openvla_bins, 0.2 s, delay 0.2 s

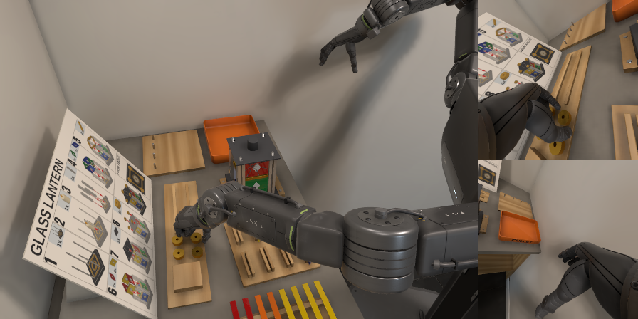R 286 -271 1022, 1 77 63, -85 -33 42, 81, tips 13 -10 103, 18 89 104, 3 90 105, -11 90 102, -24 88 86. L -102 177 835, 1 77 64, 85 33 -41, 22, tips 12 -15 104, 13 -64 106, 6 -36 62, -8 -34 54, -19 -34 49. Base. Camera 695, -1 -77 -64

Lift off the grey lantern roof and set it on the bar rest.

128 128 128 128 128 128 255 128 128 128 128 128 128 128 128 128 128 128 128 128 128 128 128 118 121 128 128 128 71 128 128 128 128 128 128 128 129 129 128 128 128 128 129 129 128 128 128
